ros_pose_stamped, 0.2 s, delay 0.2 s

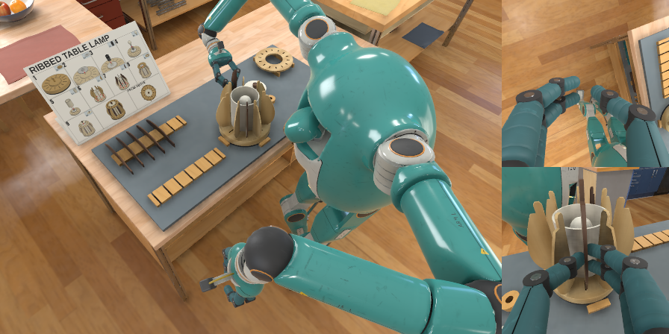R 262 -389 164, -19 92 -34, 98 21 3, 0, tips 0 -8 145, 12 8 147, -12 8 146. L 427 338 294, 21 -20 -96, 10 -97 22, 13, tips 0 16 146, 12 -15 147, -12 -14 147. Base. Camera 458 537 953, -17 -56 -81, -97 26 2
right_pose: {position: {x: 0.2615, y: -0.3888, z: 0.1640}, orientation: {x: -0.508, y: -0.641, z: -0.371, w: 0.440}}
right_gripper: {position: 0.0000}
right_thumb: {thumb_x: 0.0000, thumb_y: -0.0078, thumb_z: 0.1455}
right_index: {index_x: 0.0115, index_y: 0.0081, index_z: 0.1468}
right_middle: {middle_x: -0.0115, middle_y: 0.0083, middle_z: 0.1464}
left_pose: {position: {x: 0.4275, y: 0.3382, z: 0.2944}, orientation: {x: 0.988, y: 0.060, z: 0.099, w: 0.105}}
left_gripper: {position: 0.0128}
left_thumb: {thumb_x: 0.0000, thumb_y: 0.0155, thumb_z: 0.1458}
left_index: {index_x: 0.0115, index_y: -0.0148, index_z: 0.1472}
left_middle: {middle_x: -0.0115, middle_y: -0.0140, middle_z: 0.1465}
base: {forward: 0.0000, left: 0.0000, turn_left: 0.000}

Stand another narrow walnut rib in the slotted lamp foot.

right_pose: {position: {x: 0.2605, y: -0.3859, z: 0.1550}, orientation: {x: -0.508, y: -0.646, z: -0.365, w: 0.438}}
right_gripper: {position: 0.0006}
right_thumb: {thumb_x: 0.0000, thumb_y: 0.0050, thumb_z: 0.1393}
right_index: {index_x: 0.0115, index_y: -0.0022, index_z: 0.1425}
right_middle: {middle_x: -0.0115, middle_y: -0.0009, middle_z: 0.1422}
left_pose: {position: {x: 0.4277, y: 0.3384, z: 0.2946}, orientation: {x: 0.988, y: 0.060, z: 0.099, w: 0.105}}
left_thumb: {thumb_x: 0.0000, thumb_y: 0.0155, thumb_z: 0.1457}
left_index: {index_x: 0.0115, index_y: -0.0149, index_z: 0.1471}
